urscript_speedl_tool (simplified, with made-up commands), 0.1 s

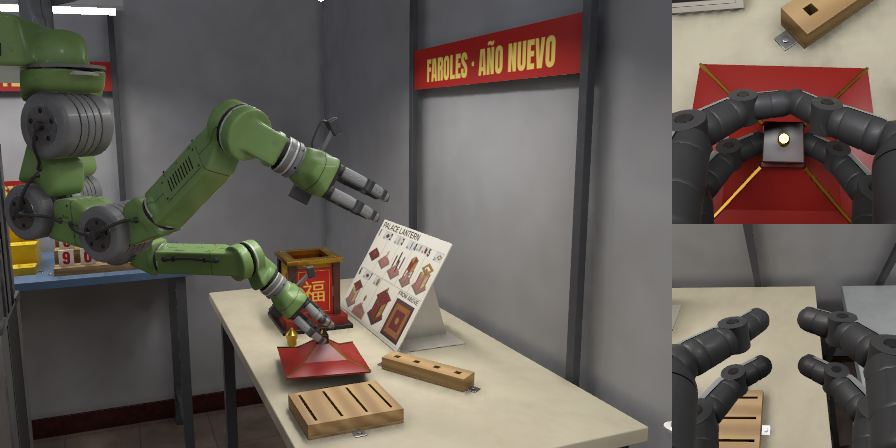R 58 142 1037, 81 50 30, 35 0 -94, 18, tips 18 -17 147, 18 17 146, -18 17 146, -18 -17 147. L -30 482 1394, 70 70 14, 19 0 -98, 0, tips 18 7 138, 18 -2 135, -18 -18 145, -18 18 145. Base. Camera 576, 0 17 99, 100 2 0

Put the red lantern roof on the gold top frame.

right: speedl(in_tool([0.000, 0.000, 0.000, 0.00, 0.00, 0.00]), a=5)
right: rq_move(219)
right: set_thumb([0.000, 0.000, 0.000])
right: set_index([0.000, 0.000, 0.000])
right: set_middle([0.000, 0.000, 0.000])
right: set_ring([0.000, 0.000, 0.000])
left: speedl(in_tool([0.023, 0.003, -0.020, 0.00, 0.00, 0.00]), a=5)
left: rq_move(255)
left: set_thumb([0.000, 0.052, 0.047])
left: set_index([0.000, -0.059, 0.072])
left: set_middle([0.000, -0.044, 0.084])
left: set_ring([0.000, 0.049, 0.083])
set_base([0.000, 0.000, 0.00])
